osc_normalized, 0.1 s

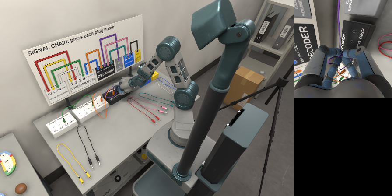R 627 -20 99, 73 12 -67, -58 62 -52, 9, tips 0 -19 156, 12 0 153, 0 10 153, -18 0 156. Base. Camera -173 575 965, 48 -54 -70, -71 -70 6

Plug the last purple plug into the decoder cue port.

[0.002, -0.001, -0.016, 0.000, 0.000, 0.000, 1.00, 0.000, 0.009, -0.002, -0.009, 0.000, -0.001, 0.000, -0.009, -0.001, 0.007, 0.000, 0.000, 0.000, 0.000, 0.000]
